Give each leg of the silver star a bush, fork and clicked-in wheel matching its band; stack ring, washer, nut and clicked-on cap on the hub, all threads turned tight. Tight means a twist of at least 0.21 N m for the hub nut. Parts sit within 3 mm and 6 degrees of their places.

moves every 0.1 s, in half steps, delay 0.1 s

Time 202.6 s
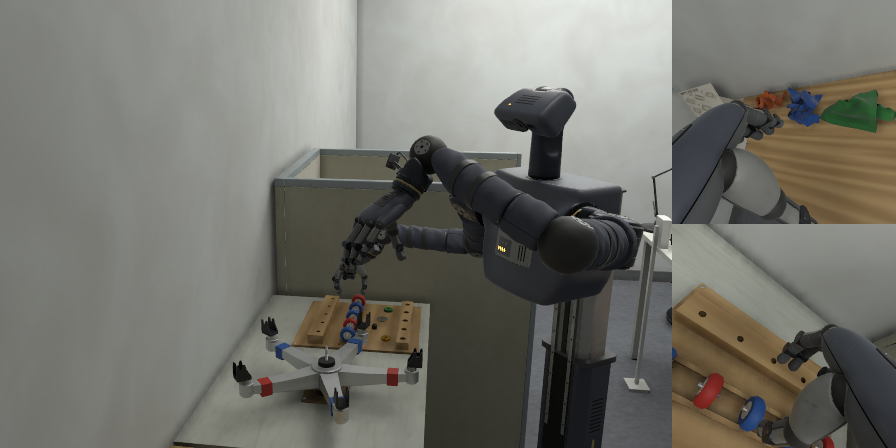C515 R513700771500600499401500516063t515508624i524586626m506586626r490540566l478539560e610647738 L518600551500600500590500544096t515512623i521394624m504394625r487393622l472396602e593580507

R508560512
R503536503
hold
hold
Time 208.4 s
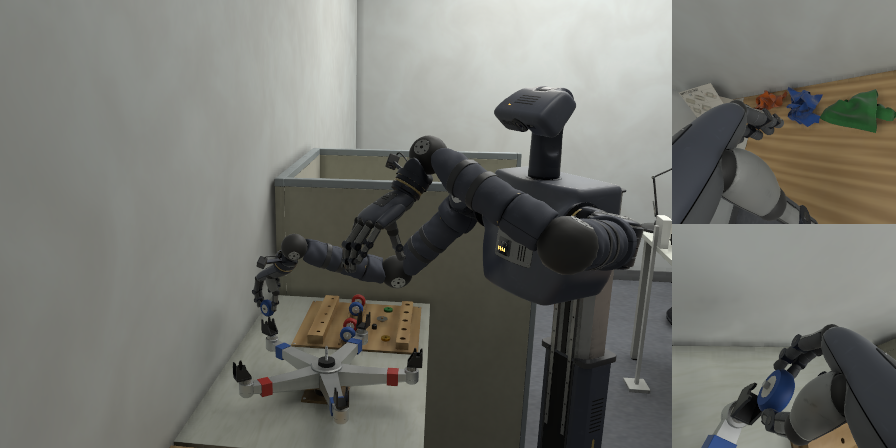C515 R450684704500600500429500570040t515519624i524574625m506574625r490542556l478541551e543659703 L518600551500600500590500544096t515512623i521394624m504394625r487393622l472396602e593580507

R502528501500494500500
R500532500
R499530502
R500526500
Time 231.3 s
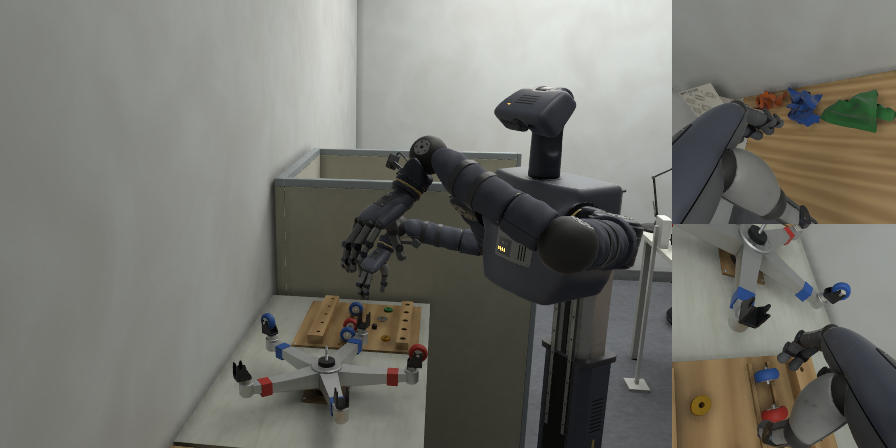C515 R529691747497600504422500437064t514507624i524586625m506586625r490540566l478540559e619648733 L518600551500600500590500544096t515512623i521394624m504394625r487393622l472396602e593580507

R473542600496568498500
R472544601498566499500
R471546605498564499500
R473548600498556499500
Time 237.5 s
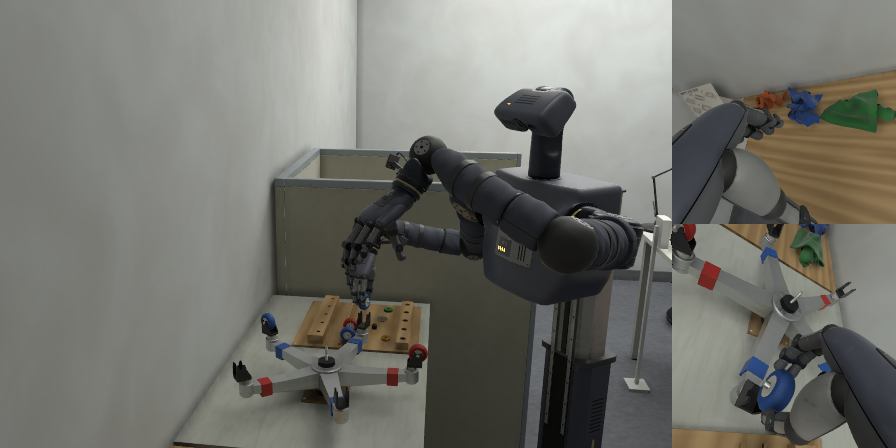C515 R521684716500600500455500411041t515519624i524574625m506574625r490542556l478542551e606649738 L518600551500600500590500544096t515512623i521394624m504394625r487393622l472396602e593580507

hold
R502508501500496500500
R501522503500492500500
R501532503
R501534503
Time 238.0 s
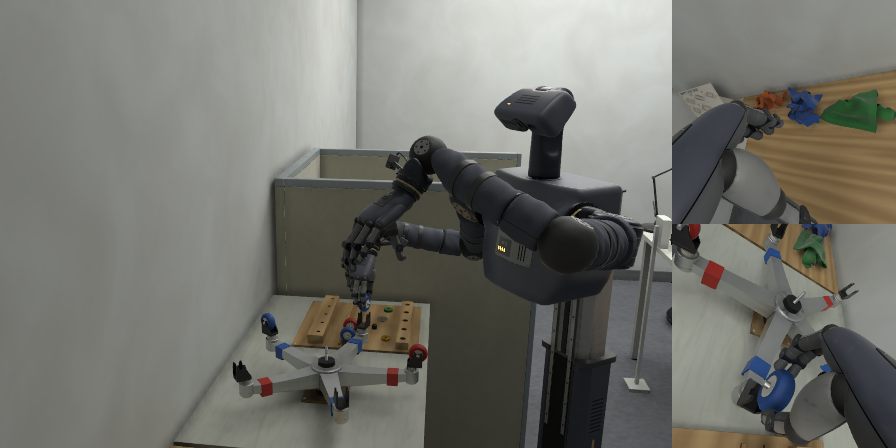C515 R521686716500600500457500410041t515519624i524574625m506574625r490542556l478542551e606649737 L518600551500600500590500544096t515512623i521394624m504394625r487393622l472396602e593580507

R500528500
R500522500
R501518498
R500514500
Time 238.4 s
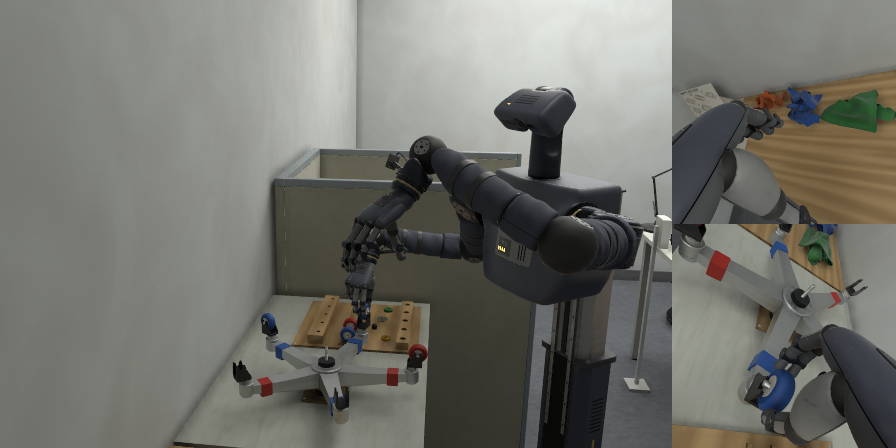C515 R521693716500600499458500409041t515519624i524574625m506574625r490542556l478542551e606651736 L518600551500600500590500544096t515512623i521394624m504394625r487393622l472396602e593580507

R500514500
R502514501
R502514501
R502520501
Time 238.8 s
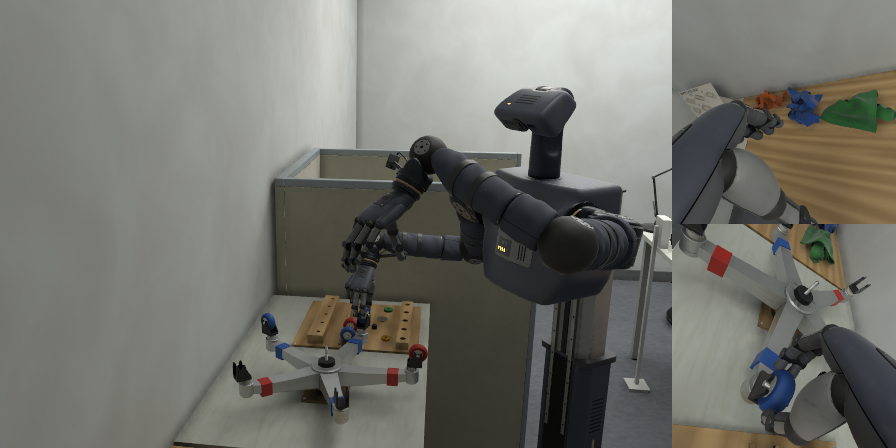C515 R521695716500600499458499409041t515518624i524574625m506574625r490542556l478542551e606651735 L518600551500600500590500544096t515512623i521394624m504394625r487393622l472396602e593579507

R501524503t501531492m500486497r500501500
R501528503501502498500t502531491i498485497m500486496
R501530503
R501532503
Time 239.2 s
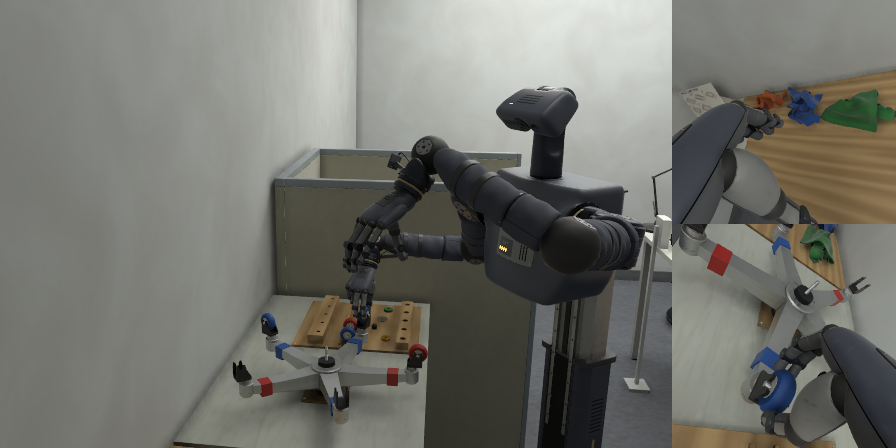C515 R521696716499600500457499410041t515517624i524573625m506573624r490542556l478542551e606652735 L519600551500600500590500544096t515512623i521394624m504394625r487393622l472396602e593579507

R500534504
R500534504
R500534504
hold
R500530504
R501522503
R501514503
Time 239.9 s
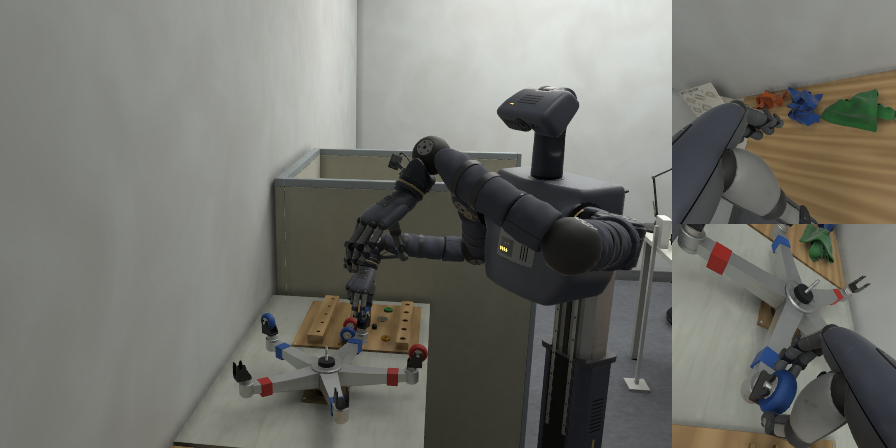C515 R521696716499600500457499410041t515517624i524573625m506573624r490542556l478542551e606652735 L519600550500600500590500544096t515512623i521394624m504394625r487393622l472396602e593580507

R501506503
R499498502
R499492502
R500486500
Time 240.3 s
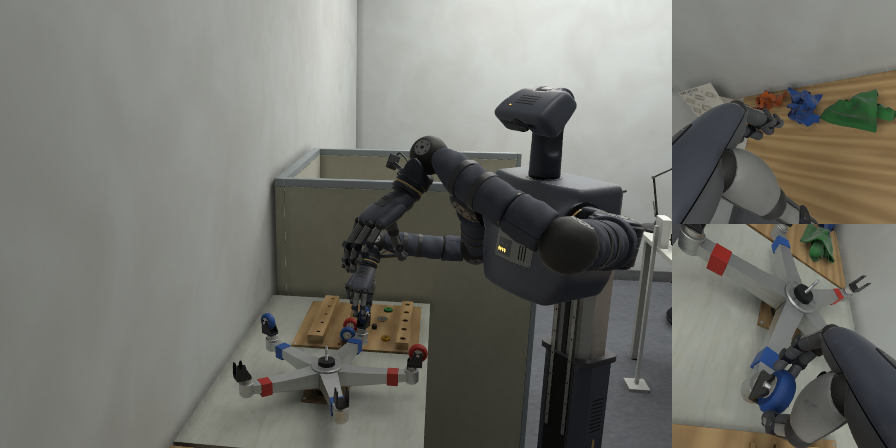C515 R521695716500600500457500410041t515517624i524573625m506573624r490542556l478542551e606651735 L518600551500600500590500544096t515512623i521394624m504394625r487393622l472396602e593580507

R501482498
R501484498
hold
hold
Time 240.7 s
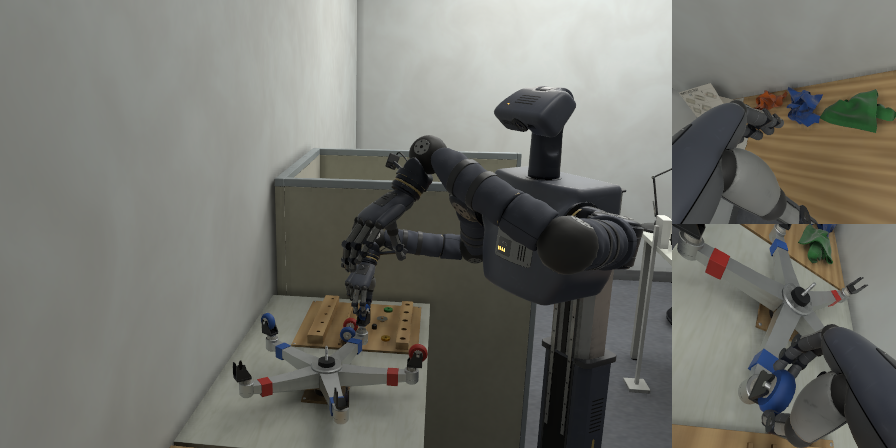C515 R521692716500600500457500410041t515518624i525573625m506574625r490542556l478542551e606651736 L518600551500600500590500544096t515512623i521394624m504394625r487393622l472396602e593579507

hold
R500506500
R501512498
R501516498
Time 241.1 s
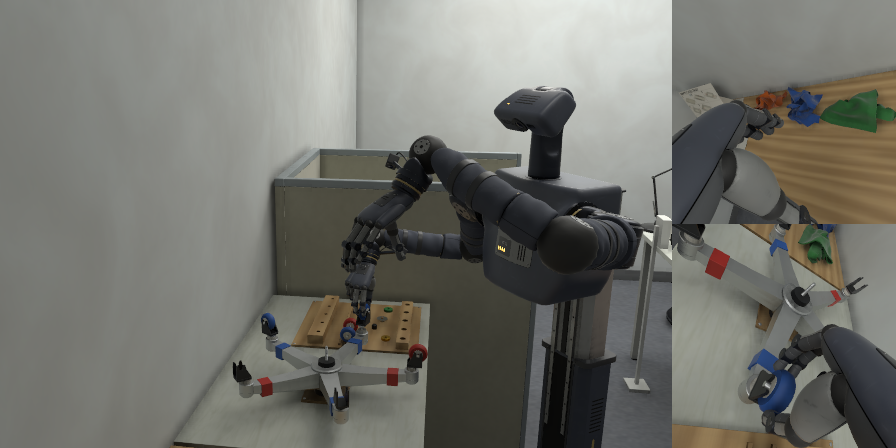C515 R521694716500600500457500410041t515518624i525573625m506574625r490542556l478542551e606651736 L518600551500600500590500544096t515512623i521394624m504394625r487393622l472396602e593579507

R501516498
R501508498
R501500498
hold
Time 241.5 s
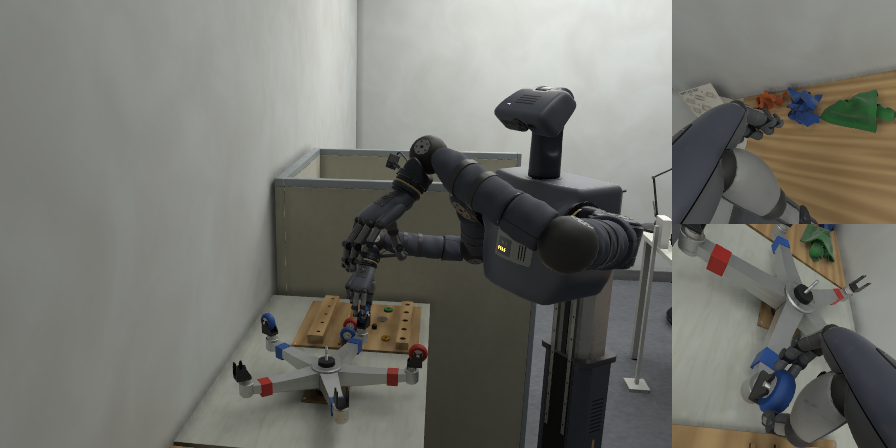C515 R521695716500600500457500410041t515518624i525573625m506574625r490542556l478542551e606651735 L518600551500600500590500544096t515512623i521394624m504394625r487393622l472396602e593579507

R500500500
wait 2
Rt501516497i499492498m500492498
Rt501500500i500499500m500499500
Rt500499500i500502500m500501500
Rt500498500i500503500m500503500
Rt500498500i500504500m500504500
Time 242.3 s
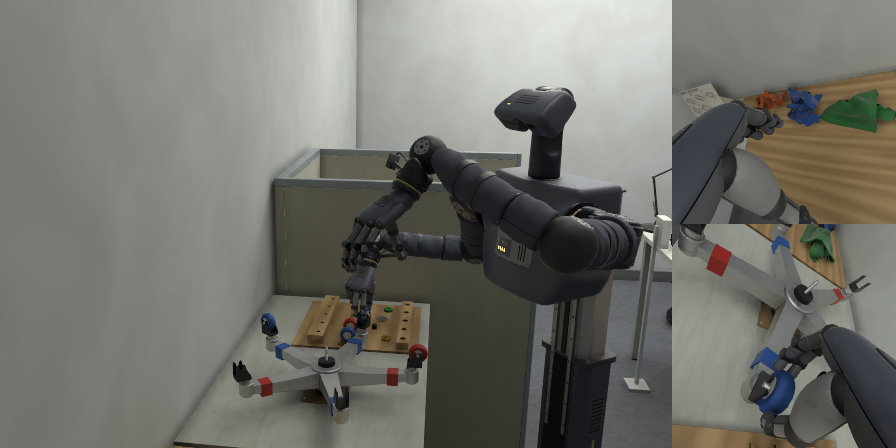C515 R521695716500600500457500410044t515515624i525574625m505574625r490542556l478542551e606651735 L518600551500600500590500544096t515512623i521394624m504394625r487393622l472396602e593579507

Rt500493500i500508500m500508500r500499502l500499501
Rt500492500i499509500m501509500r500497503l501498505
Rt500494500r500498506l500499503
Rt500498500r500499504l501499505
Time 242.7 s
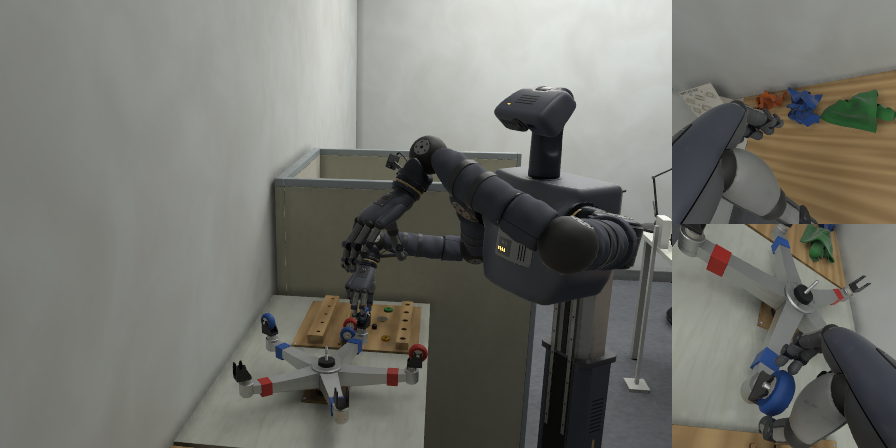C515 R521695716500600500457500410061t515508624i524584625m506584625r490540559l478540554e606651735 L518600551500600500590500544096t515512623i521394624m504394625r487393622l472396602e593580507

Rr500500503l501499504
R500494500r500500502
R500482500r500500502l500500502
R500472500r500500502l500500502
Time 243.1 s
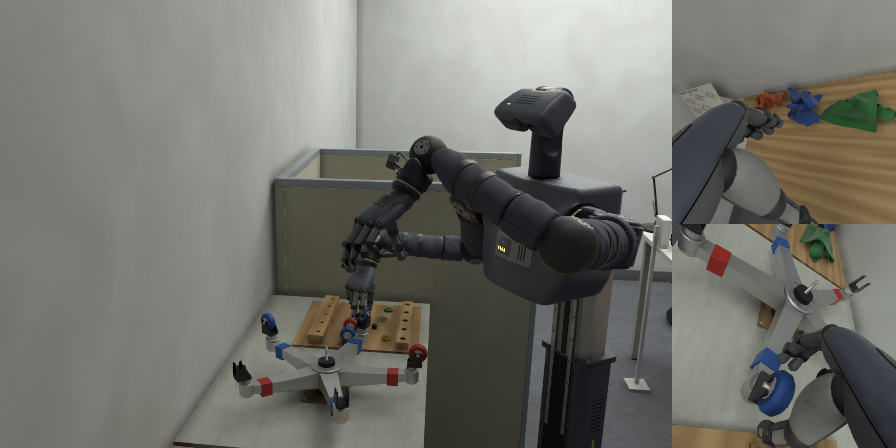C515 R521695716500600500457500410063t515507624i524585625m506585625r490540563l479539558e606651735 L518600551500600500590500544096t515512623i521394624m504394625r487393622l472396602e593580507

R500464500r500500502
R488466508500504500500r500500502
R467480520500514500500
R445498535500530500500
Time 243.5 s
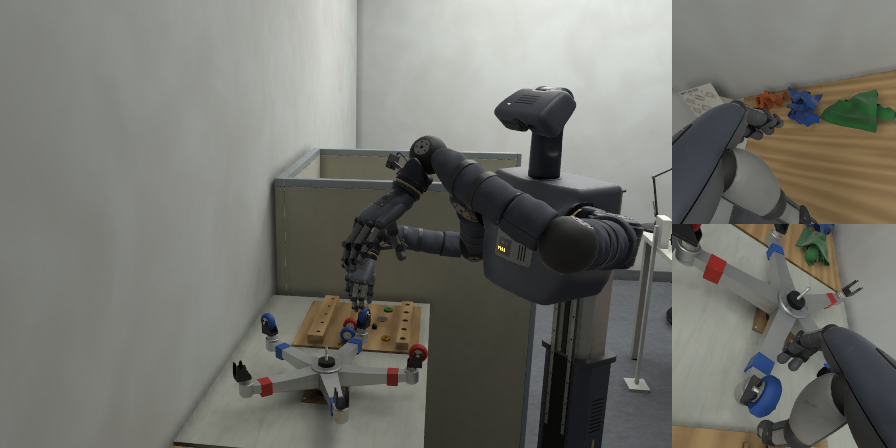C515 R520688717500600500456500410063t515507624i524585625m506585625r490540565l479539560e605650737 L518600551500600500590500544096t515512623i521394624m504394625r487393622l472396602e593580507

R433514547500548500500
R435524557500560500500
R446528566500568500500
R468532571500570500500
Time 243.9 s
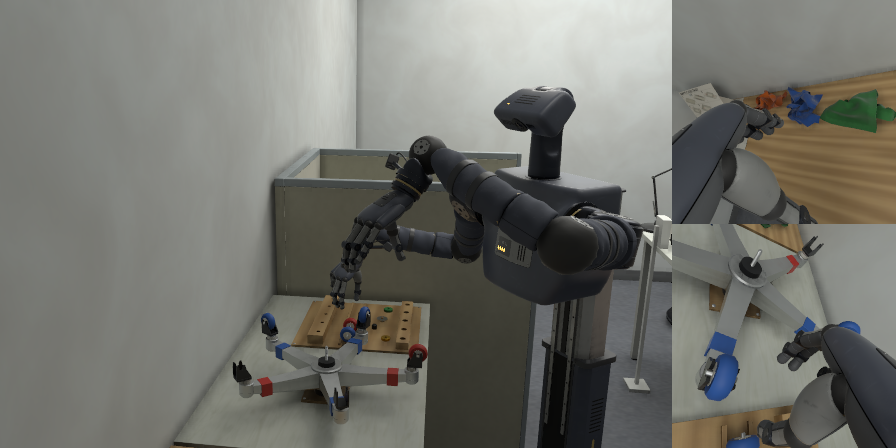C515 R506691727501600499426500433063t515507624i524585625m506585625r490540566l479539560e599653736 L518600551500600500590500544096t515512623i521394624m504394625r487393622l472396602e593580507

R490534577502572501500
R510538577502572501500
R525544577502570501500
R534548570502564501500
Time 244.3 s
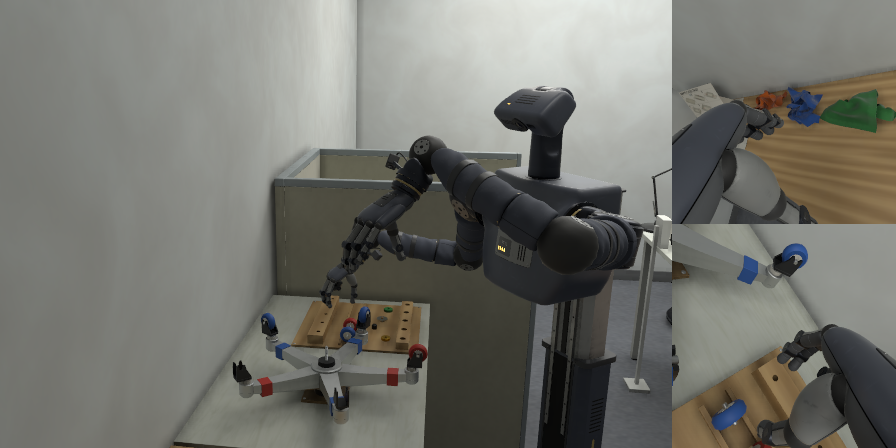C515 R504698743501600499402500478063t515507624i524585625m506585625r490540566l479539560e604658730 L518600551500600500590500544096t515512623i521394624m504394625r487393622l472396602e593580507

R537548560502556501500
R530546546502540501500
R520544529503522499500
R511532514
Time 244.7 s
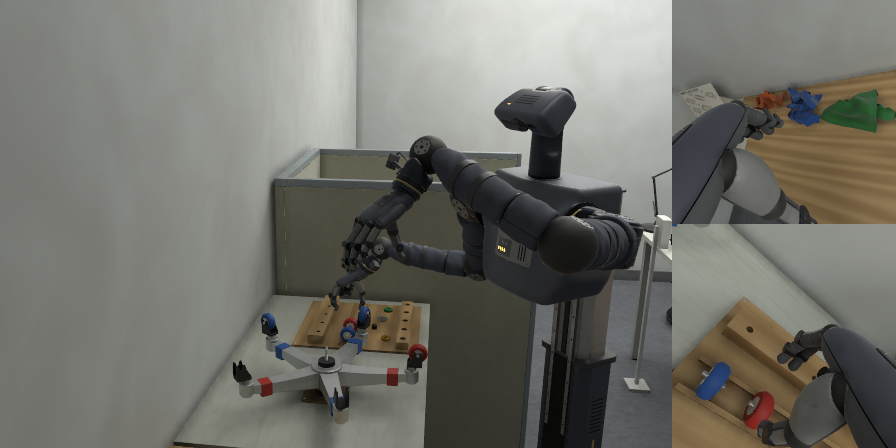C515 R510707754500600499401500512063t515507624i524585625m506585625r490540566l479539560e608661724 L518600551500600500590500544096t515512623i521394624m504394625r487393622l472396602e593580507

R505514504500502500500
R500502500
hold
hold
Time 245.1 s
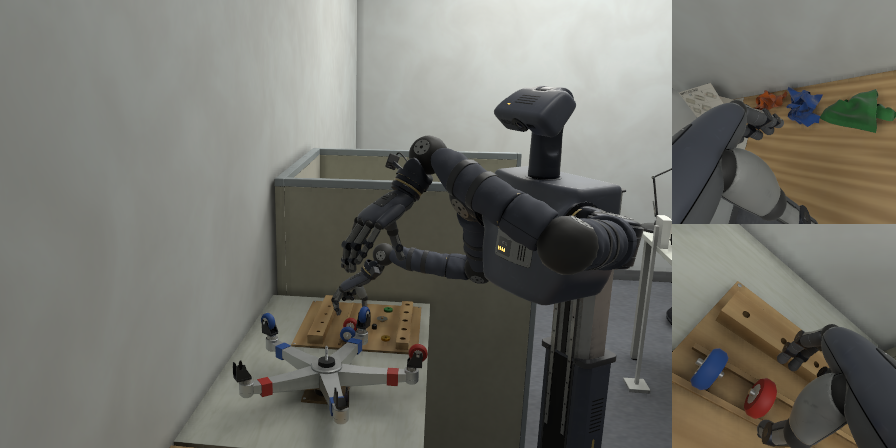C515 R512711756500600500401500515063t515507624i524585625m506585625r490540566l479539560e608662723 L518600551500600500590500544096t515512623i521394624m504394625r487393622l472396602e593580507

R500514500
R499530502
R501536503500498500500
R502534501
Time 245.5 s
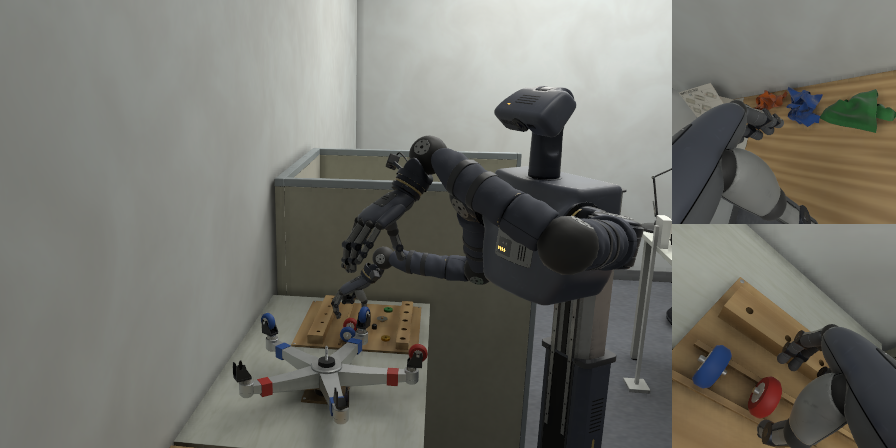C515 R511716756500600500401500515063t515507624i524585625m506585625r490540566l479539560e607663722 L518600551500600500590500544096t515512623i521394624m504394625r487393622l472396602e593580507

R502528501
R500522500
R500512500
R500506500
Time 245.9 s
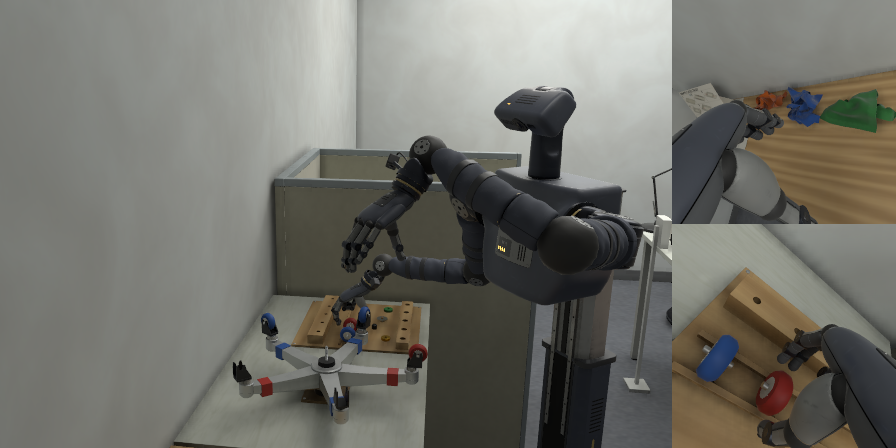C515 R512721756500600500401500514063t515507624i524585625m506585625r490540566l479539560e607664721 L518600551500600500590500544096t515512623i521394624m504394625r487393622l472396602e593580507

R500502500
hold
Rt500506500i500495500m500496500
Rt500507500
Ri500495500m500495500
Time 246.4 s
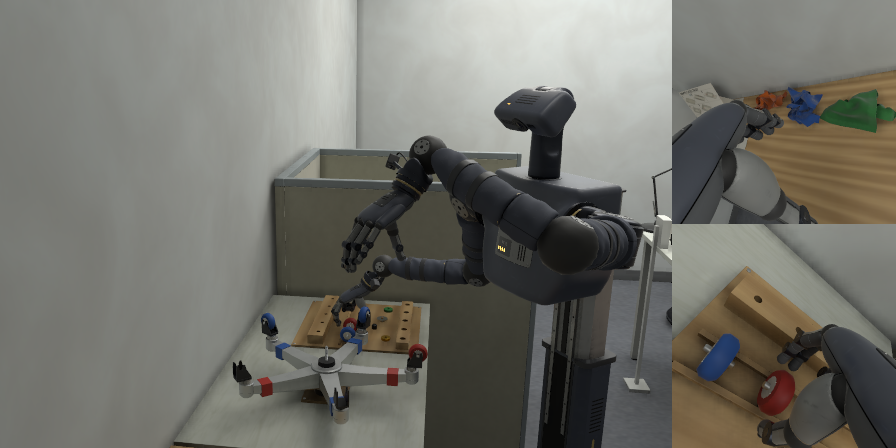C515 R512721756500600500401500514061t515508624i524584625m506585625r490540566l479539560e606664721 L518600551500600500590500544096t515512623i521394624m504394625r487393622l472396602e593580507

Rt500505500i500495500m500495500
Rt500504500i500495500
Rt500504500i500495500m500496500
Rt500499500i500495500m500496500
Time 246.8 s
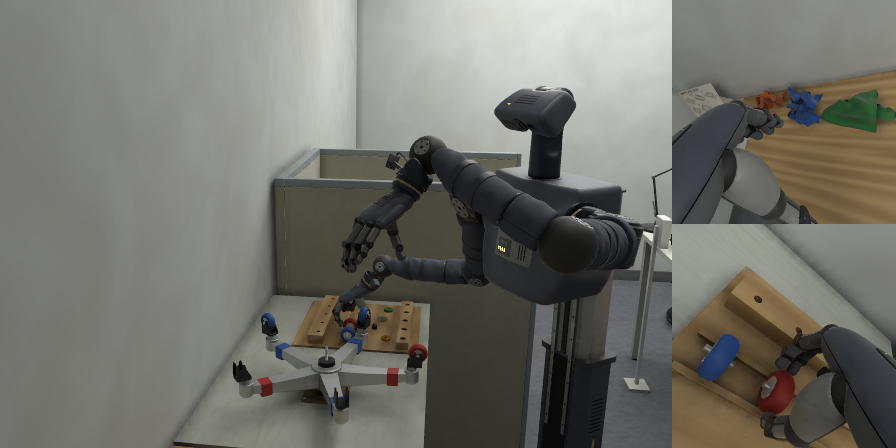C515 R512721756500600500401500514047t515515624i524577625m506578625r490540566l479539560e606664721 L518600551500600500590500544096t515512623i521394624m504394625r487393622l472396602e593580507

Ri500495500m500496500
Rt500501500i500499500m500501500
Rt501513499i499495499m500496499r500501499l500500498
Rt502524496i499490498m500491498r500500497
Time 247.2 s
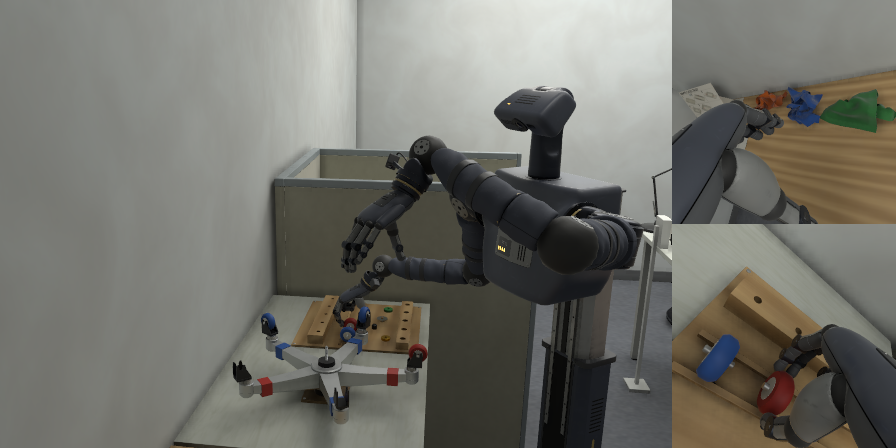C515 R511721756500600500401500514045t515515624i524574626m506576625r490540566l479539560e606664721 L518600551500600500590500544096t515512623i521394624m504394625r487393622l472396602e593580507

Rt503530492i498485496m499486496l501500497
Rr500500497
Rt502530492i498483496m500485496r500500497l501501497
Rr500500497
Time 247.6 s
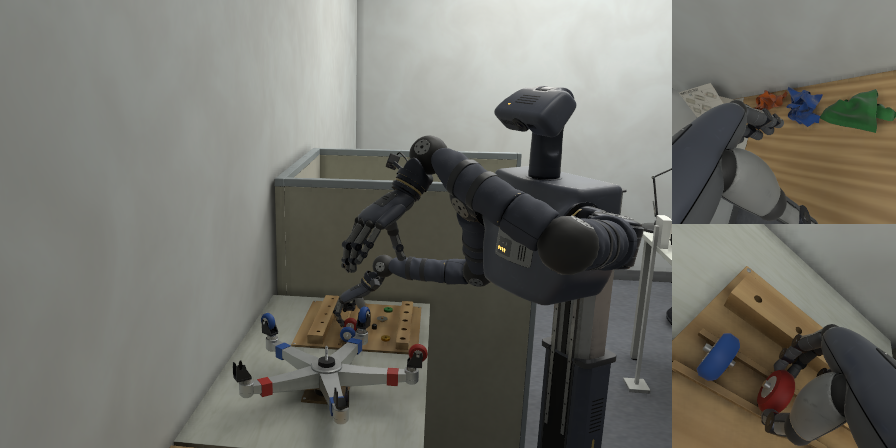C515 R512721756500600500401500514040t515519624i524574625m505574625r490540563l479539557e606664721 L518600551500600500590500544096t515512623i521394624m504394625r487393622l472396602e593580507

Rr500500497l500500498
Rt501522495i498488498m500490497r500501497l500500498
Rt501521496i498489498l500500498
R500488500m500491498r500501498l500501498
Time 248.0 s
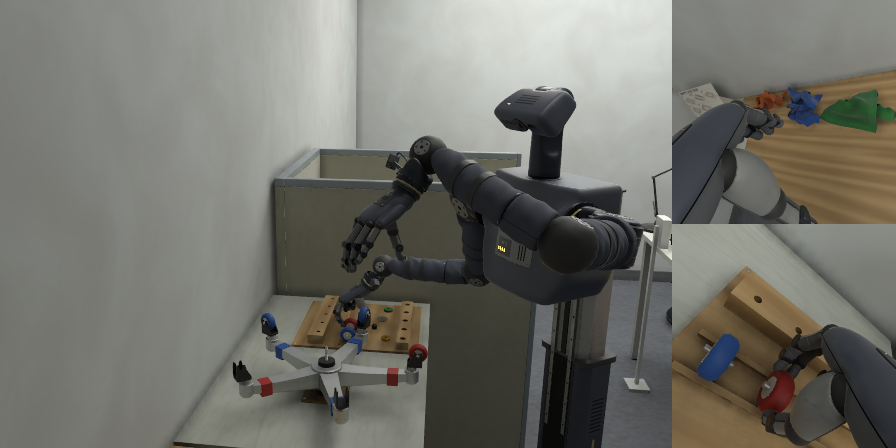C515 R512721756500600500401500515041t515518624i524573625m506574625r490540559l479540554e606664721 L518600551500600500590500544096t515512623i521394624m504394625r487393622l472396602e593580507

R501474498r500501498l500501498
R499456497
R495440491500498500500
R485424476500492500500t502525494i498487497m500489497r499501499l500501499
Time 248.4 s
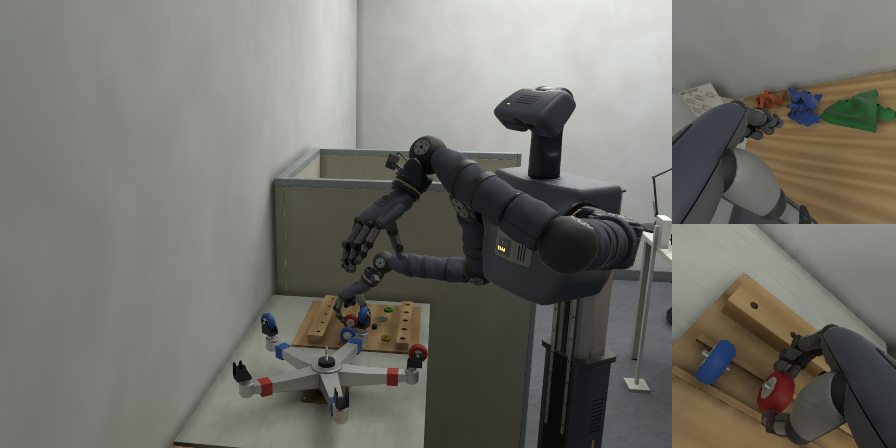C515 R511715756500600500401500514041t514518624i524573625m506574625r490541557l478541551e608662723 L518600551500600500590500544096t515512623i521394624m504394625r487393622l472396602e593580507

R472416455500486500500t503528493i498486497m500487496
R457418430500482500500t503531491i498484496m500486495r500502499
R447426413500478500500
R438436402500476500500
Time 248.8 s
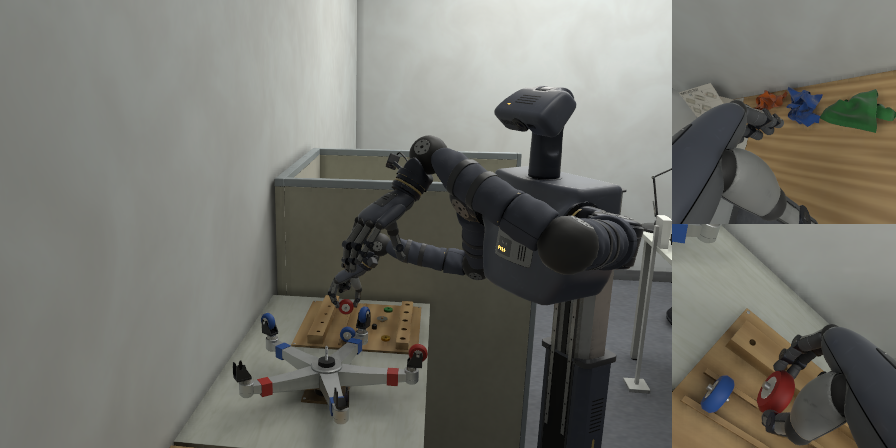C515 R505698745500600500400500504040t514518624i524573625m506574625r490543556l478542551e604660727 L518600551500600500590500544096t515512623i521394624m504394625r487393622l472396602e593580507

R436444397498474499500
R436454393498472499500
R435462390500472500500
R433466389500472500500
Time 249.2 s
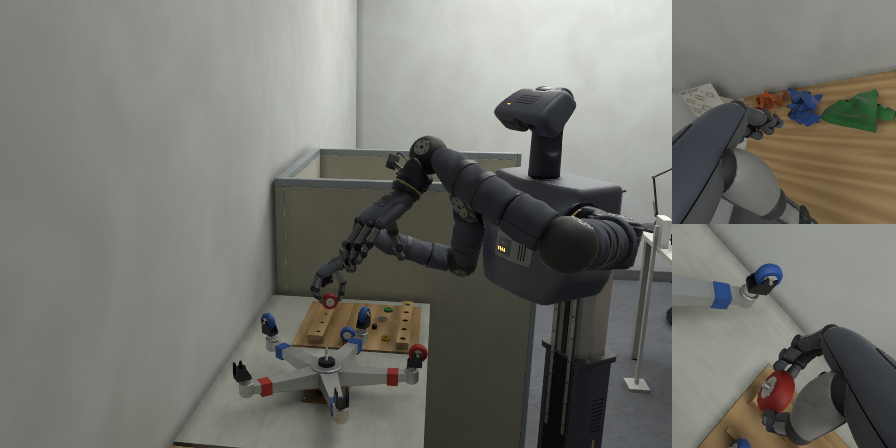C515 R491687722500600500401500484040t514518624i524573625m506574625r490543556l478542551e589659730 L518600551500600500590500544096t515512623i521394624m504394625r487393622l472396602e593579507

R432470388499474502500e409496492
R432474388497474501500e406496484
R432478388497476501500e403494476
R432482387500478500500e403492468
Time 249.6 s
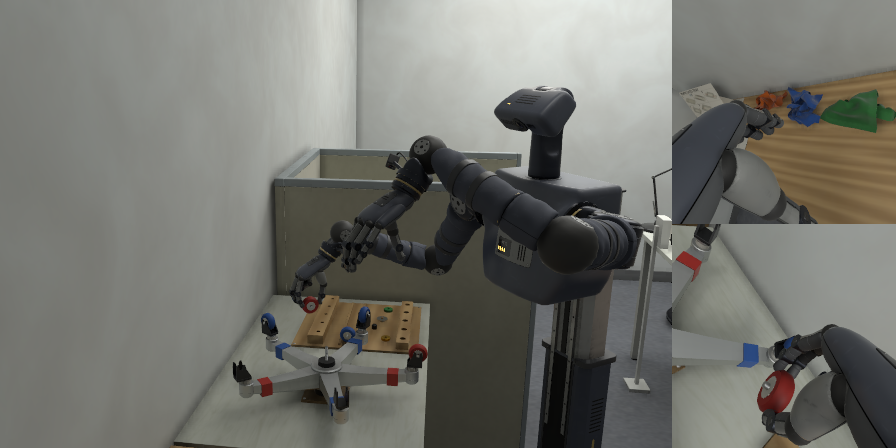C515 R479681701500600500405500468040t514518624i524573625m506574625r490543556l478542551e574658729 L518600551500600500590500544096t515512623i521394624m504394625r487393622l472396602e593579507

R432486387499480502500
R431488386497486501500
R431490386
R431494384
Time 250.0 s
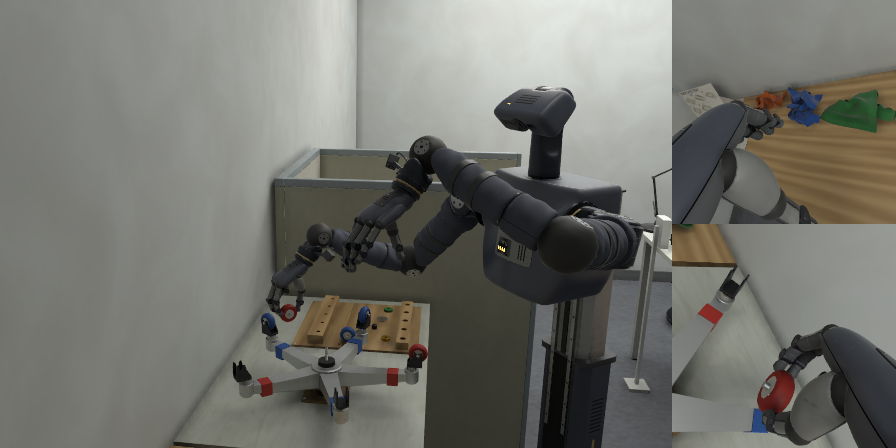C515 R465678678501600500411501455040t514518624i524573625m506574625r490543556l478542551e554656720 L518600551500600500590500544096t515512623i521394624m504394625r487393622l472396602e593579507

R432498382499500502500
R432504382
R433508385
R439514396
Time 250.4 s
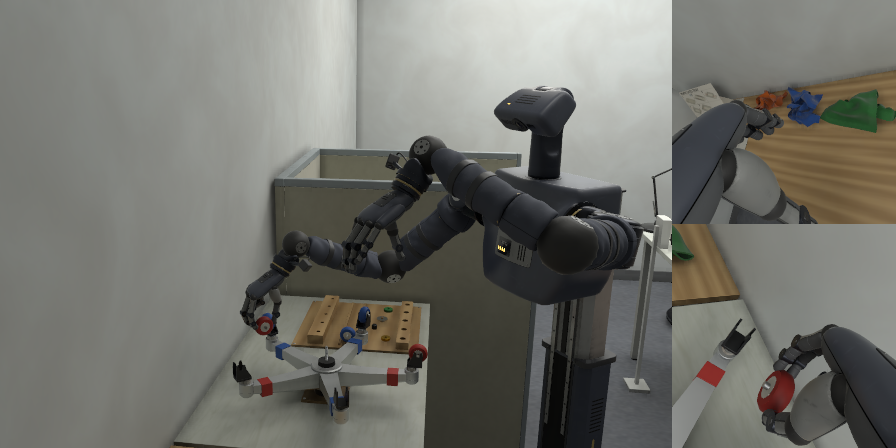C515 R450678654501600500411501454040t514518624i524573625m506574625r490543556l478542551e537655701 L518600551500600500590500544096t515512623i521394624m504394625r487393622l472396602e593579507

R448520411
R463526435
R479528460
R492520483
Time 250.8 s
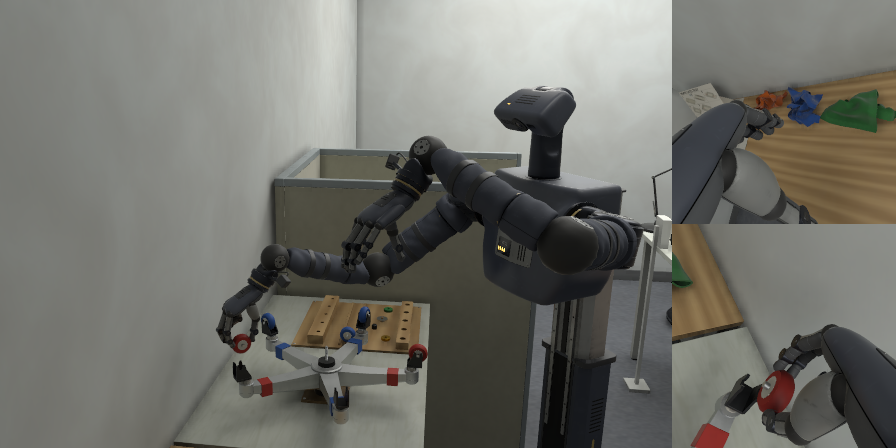C515 R439681635501600500411501454040t514518624i524573625m506574625r490543556l478542551e528651684 L518600551500600500590500544096t515512623i521394624m504394625r487393622l472396602e593579507

R498508495t503527493i498486497m500488496
Rt502521495i498488497m500491497
hold
R503504499
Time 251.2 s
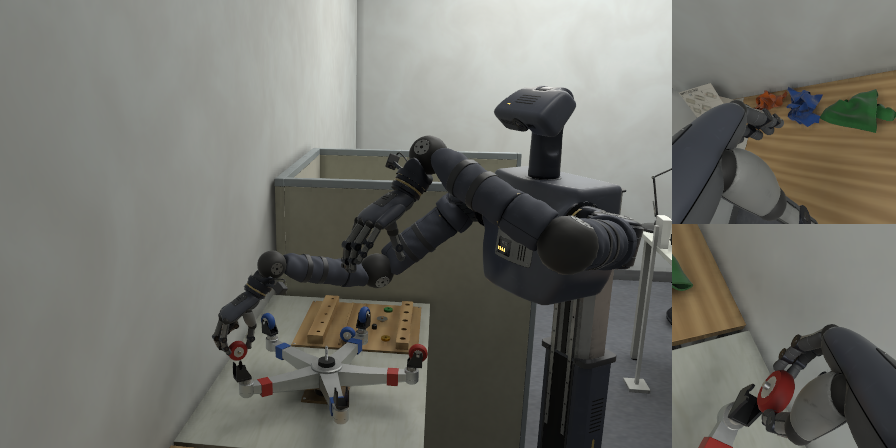C515 R438684633500600500411500454040t515518624i524573625m506574625r490543556l478542551e528650681 L518600551500600500590500544096t515512623i521394624m504394625r487393622l472396602e593579507

R503516499500498500500i498489498
R503528499
R503534499500498500500
R502532501
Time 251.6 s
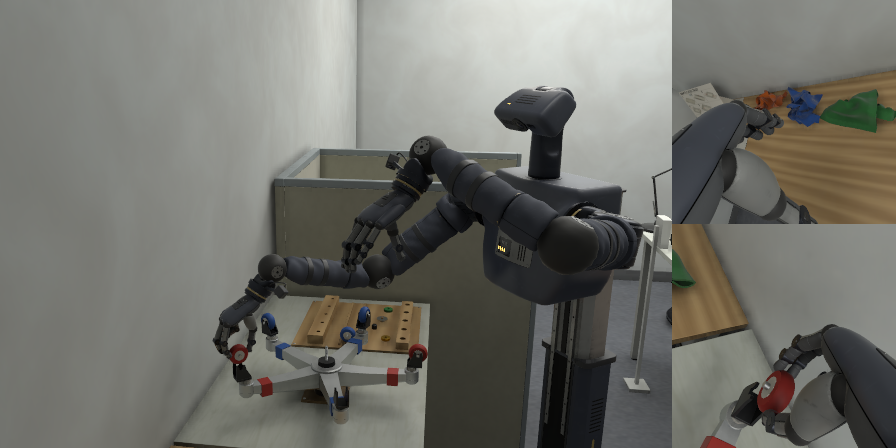C515 R438687633500600500411500453041t515518624i524573625m506574625r490543556l478542551e529651681 L518600551500600500590500544096t515512623i521394624m504394625r487393622l472396602e593579507

R500524500
R502520501
R502516501
R502516501
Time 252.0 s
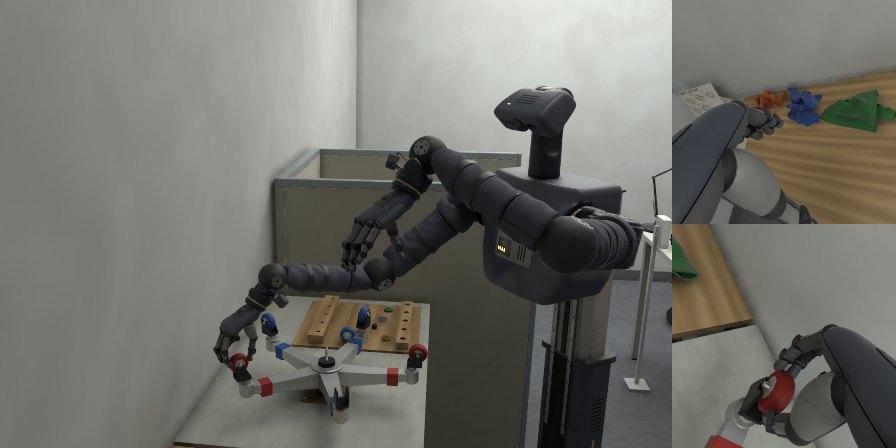C515 R438693633500600500412500453041t515518624i524574625m506574625r490543556l478542551e530653681 L518600551500600500590500544096t515512623i521394624m504394625r487393622l472396602e593579507

R500516500500502500500
R502518501
R504524502t502523495i498487497m501490497
R505532504t503526494i498485497m501488497
